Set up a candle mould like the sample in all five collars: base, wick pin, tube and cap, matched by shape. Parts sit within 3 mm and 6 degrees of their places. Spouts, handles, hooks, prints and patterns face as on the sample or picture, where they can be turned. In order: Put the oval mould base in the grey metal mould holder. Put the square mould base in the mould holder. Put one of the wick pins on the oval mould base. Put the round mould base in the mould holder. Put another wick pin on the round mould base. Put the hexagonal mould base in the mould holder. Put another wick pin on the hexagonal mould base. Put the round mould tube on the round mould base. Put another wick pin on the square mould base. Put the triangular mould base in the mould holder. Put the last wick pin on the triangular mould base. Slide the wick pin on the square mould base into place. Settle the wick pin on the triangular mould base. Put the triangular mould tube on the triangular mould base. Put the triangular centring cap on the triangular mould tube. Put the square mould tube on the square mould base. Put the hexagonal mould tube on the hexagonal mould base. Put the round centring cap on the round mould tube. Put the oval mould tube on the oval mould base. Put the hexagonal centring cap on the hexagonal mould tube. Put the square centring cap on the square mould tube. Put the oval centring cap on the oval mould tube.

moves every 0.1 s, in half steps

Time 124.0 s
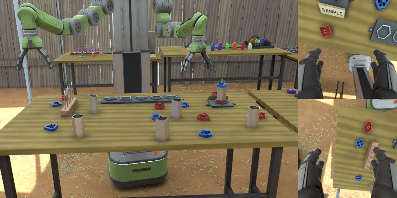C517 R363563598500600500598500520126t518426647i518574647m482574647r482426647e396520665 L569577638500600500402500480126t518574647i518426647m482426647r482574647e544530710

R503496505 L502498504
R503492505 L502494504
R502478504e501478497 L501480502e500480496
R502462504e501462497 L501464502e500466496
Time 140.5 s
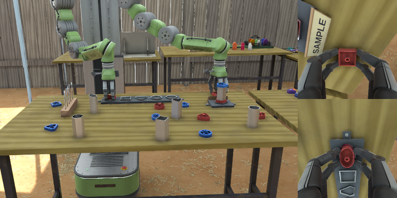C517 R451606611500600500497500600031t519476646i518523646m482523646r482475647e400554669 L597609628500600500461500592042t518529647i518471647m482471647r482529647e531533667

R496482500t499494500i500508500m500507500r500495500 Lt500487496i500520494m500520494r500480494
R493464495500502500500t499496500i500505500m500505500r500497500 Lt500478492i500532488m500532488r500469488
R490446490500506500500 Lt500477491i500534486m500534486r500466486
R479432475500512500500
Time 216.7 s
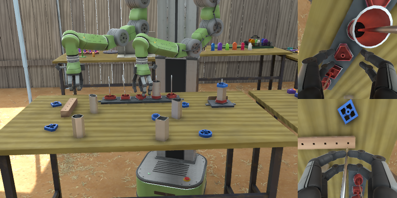C517 R411595598502600501497500600001t518491631i518508631m482506630r482493630e461535656 L494601610499600500551501414063t519540646i518460647m482458646r482541647e561549646

R587450480501494497500 L528456437
R600454480499492498500 L533462430499496498500
R607460483499490498500 L537466425499496498500e493490470
R609464491502490499500 L540472426500494500500e496494468
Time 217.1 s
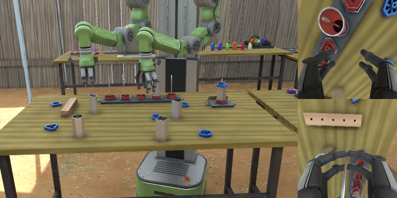C517 R431584593503600500491500600001t518491631i518508631m482506630r482493630e470533658 L500592595500600500554500416063t519540646i518460647m482460646r482540647e560546640

R611468499502490499500 L542474427500494500500
R614470504499490498500 L547476427498494501500
R614476513499490498500 L550476428497494499500
R613478523501492497500e538504532 L551476431
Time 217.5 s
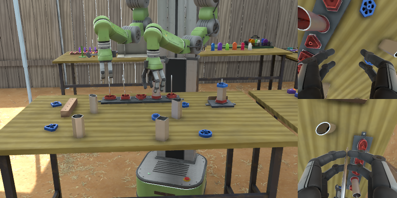C517 R454578593502600500484500599001t518491631i518508631m482506630r482493630e479532664 L509587579499600500557501418063t519540646i518460647m482460646r482540647e560544634

R612482530501490497500e533512537 L552476433499496498500
R610486539502490499500e531518540 L555480434500494500500e502492478
R606498545502490499500 L558484435498494501500
R601512552501490497500 L561490435498494501500
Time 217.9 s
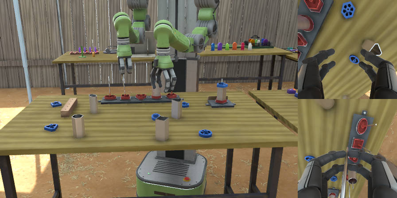C517 R476575600502600500477500597001t518491631i518508631m482506630r482493630e486535673 L520583565499600500560501420063t519540646i518460647m482460646r482540647e562541626

R591532555501492497500 L560500443499494498500
R582550556502492499500 L557510449
R565560549502494499500 L546516459497496499500
R549558540501494497500e501530540 L537520468e507506492
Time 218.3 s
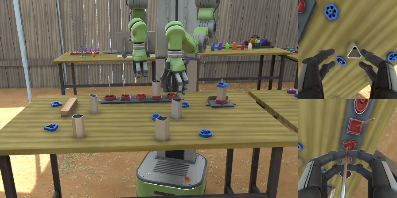C517 R493584611502600501472500596001t518491631i518508631m482506630r482493630e489542684 L531584554499600500562501422063t519540646i518460647m482460646r482540647e564541620

R530546527 L524520482
R518534516 L513516491
R509520509 L505510497500498500500
hold
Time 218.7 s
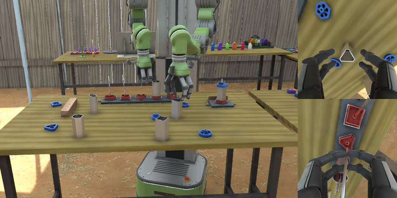C517 R497591614503600501470500595001t518491631i518508631m482506630r482493630e489546689 L534588551500600500563500422064t519540646i518460647m482460646r482540647e566542619

R501502502
hold
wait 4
R499498503 L499500503
hold
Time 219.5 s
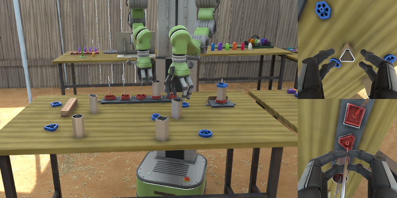C517 R497592614504600501470500595001t518491631i518508631m482506630r482493630e489546689 L534588550500600500564500423064t519540646i518460647m482460646r482540647e566542619

R499500503
hold
hold
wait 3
R498508501 Li500501500
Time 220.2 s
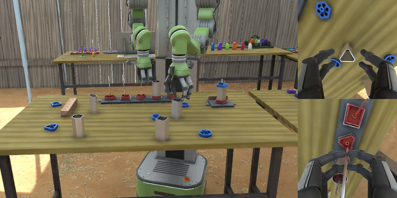C517 R497592614504600501470500595001t518491631i518508631m482506630r482493630e489546689 L534588551500600500564500423063t519540646i518460647m482460646r482540647e566542619

R496518500497500499500 L499502503t499493499i500510499m500510499r500490499
R496524500 L499510503t499498500i500502500m500502500r500498500
R496524500 L501516502t500495500i500506500m500506500r500493500
R498520501 L502522504t500500501i500499500m500499500r500501500
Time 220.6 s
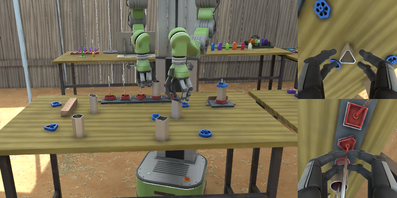C517 R496597614504600500470501595001t518491631i518508631m482506630r482493630e489548690 L534591551500600500563500423054t518536646i518466646m482465646r482535647e566543620

R499514503 L501524502i500499500
R501510502 L501528502m500499500
R501510502 L501528502r500501500
R501510502 L502528504
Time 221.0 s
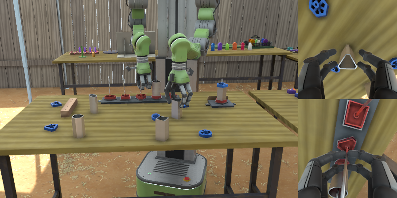C517 R496600614504600500470501595001t518491631i518508631m482506630r482493630e489549690 L534596551500600500564500423055t518536647i518464646m482464646r482536646e566545620

R501510502 L501526502
R501512502 L501526502
R500516504 L501524502
R500520504 L501520502
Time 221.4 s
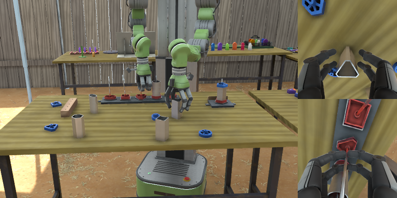C517 R496602614504600499470502595001t518491630i518508630m482506630r482493630e489550690 L534602551499600500564500423056t518536647i518464646m482464646r482536646e566547621

R499520503 L498516501
R499516503 L498512501
R500506504500500500500 L498508501
R502496504
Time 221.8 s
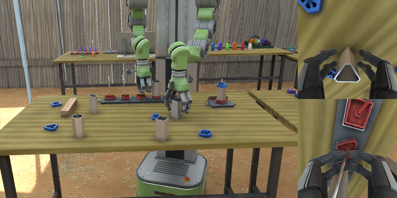C517 R496604614504600499470502595001t518490630i518507630m482506630r482493630e488551691 L534605551500600500564500423056t518536647i518464646m482464646r482536646e566548621

R502492504 L502500504
R501492502
R499494503
hold
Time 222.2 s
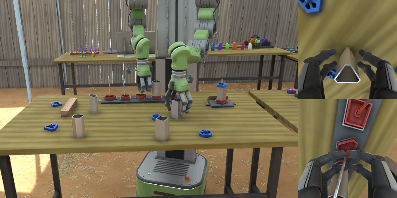C517 R496603614504600499470502595001t518490631i518507631m482506630r482493630e488551691 L534605551500600500564500423056t518536647i518464646m482464646r482536646e566548621

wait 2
Rt500501499i500499499m500499499r500501499
Rt500499500i500499500m500499500r500501500
Ri500501500m500501500r500499500
Rt500498500i500502500m500502500r500498500
Rt500498500i500503500m500503500r500497500
Rt500497500i500504500m500503500r500497500
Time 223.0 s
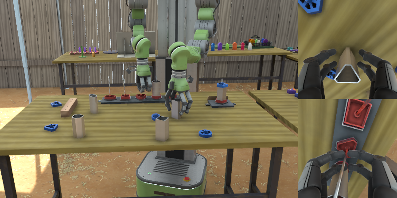C517 R496603614504600500470502595005t518487631i518509631m482508630r482492630e488551691 L534605551500600500564500423056t518536647i518464646m482464646r482536646e566548621

Rt500493500i500510500m500510500r500491500
Rt500492500i500511500m500512500r500489500
Rm500510500
Rr500494501
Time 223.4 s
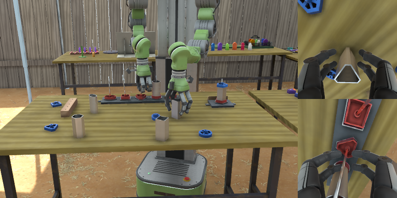C517 R496603614504600500470502595023t518480631i518519631m482519630r482482630e488551691 L534605551500600500564500423056t518536647i518464646m482464646r482536646e566548621

hold
hold
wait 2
R501494502
R503484501
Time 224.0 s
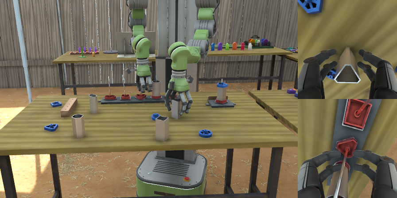C517 R496602614504600500470502595026t518479631i518521631m482521630r482479631e488551691 L534605551500600500564500423056t518536647i518464646m482464646r482536646e566548621

R502466499
R501448497501500502500
R498430496
R494416494499500503500 Le499506498
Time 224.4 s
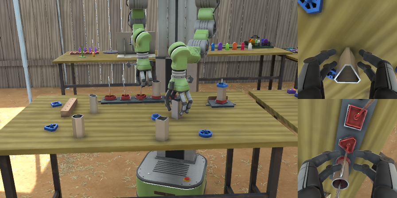C517 R496593613503600500470501595026t518479631i518521631m482521630r482479631e489547689 L534605551500600500564500423056t518536647i518464646m482464646r482536646e566548621

R483410493500500504500
R468410492
R450426495502500504500
R430450501e498472488 Le499498498
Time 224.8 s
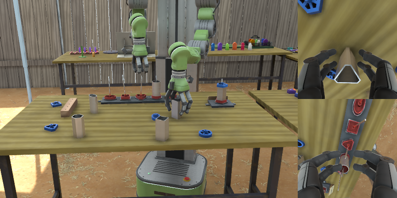C517 R490575612501600500470501595026t518479631i518521631m482521630r482479631e489536685 L534605551500600500564500423056t518536647i518464646m482464646r482536646e566549621

R423476510e497492495
R427494517
R443504522
R462506518
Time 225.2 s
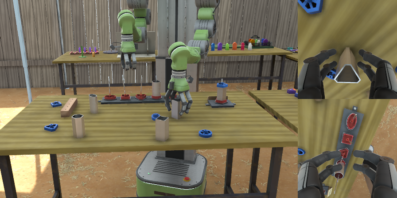C517 R475573614501600500470500595026t518479631i518521631m482521630r482479631e488535686 L534605551500600500564500423056t518536647i518464646m482464646r482536646e566549621

R479504511 L501498502
R492502507
R499500503
hold
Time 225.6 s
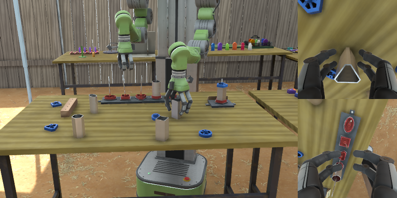C517 R472573616500600500470500595026t518479631i518521631m482521630r482479631e488535687 L534605551500600500564500423056t518536647i518464646m482464646r482536646e566549621

hold
hold
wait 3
R499502503498500496500t500502499i500499499m500499500r500501499
R499502503496500493500t500504499i500497499m500497499r500503499
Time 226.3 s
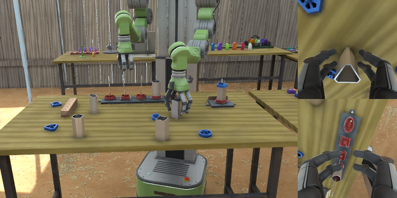C517 R473573616500600500470500595026t518479631i518521631m482521630r482479631e488536687 L534605551500600500564500423056t518536647i518464646m482464646r482536646e566549621

R497504504493500488500i500498500m500498500r500502500
R496504505492500486500t500501500i500498500r500501500
R497512506491500484500t500501499i500498499m500498499r500502499
R499520503492500486500t500499500i500499500m500499500r500501500
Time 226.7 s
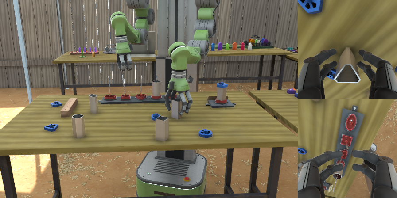C517 R472575616510599495470508595020t518482630i518518630m482519630r482481630e489538688 L534605551500600500564500423056t518536647i518464646m482464646r482536646e566549621

R503538501494500489500t500500499i500498499m500498499r500503499
R506552499t500501501i500499501m500499501r500501501
R510562497t500501500i500498500m500498500r500502500
R509564495t500501500
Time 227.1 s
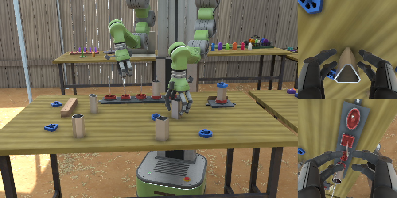C517 R473585615515599493471512595018t518483630i518517630m482517630r482483630e489545689 L534605551500600500564500423056t518536647i518464646m482464646r482536646e566549621

R509562495t500500501i500500501m500500501r500500501
R508558498t500500501
R506546499i500501500m500501500r500499500
R504534500
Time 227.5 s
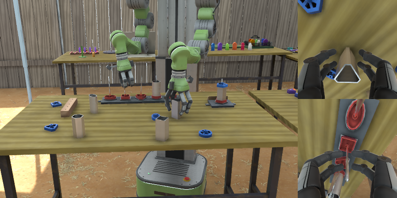C517 R475597614515599493471511595018t518483631i518517631m482517631r482483631e490551690 L534605551500600500564500423056t518536647i518464646m482464646r482536646e566549621

R504522500
R503514501
R501506502
hold
